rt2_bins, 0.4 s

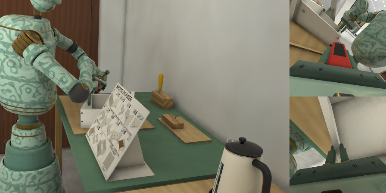R 320 -52 96, 3 -2 -100, 99 -13 3, 14. L 361 244 102, -14 -99 -9, -89 8 44, 42. Base. Camera 388 -1740 644, 14 95 -28, 99 -12 7

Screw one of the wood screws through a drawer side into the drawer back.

0 128 128 128 128 128 128 253 128 128 128 128 128 128 182 128 128 128
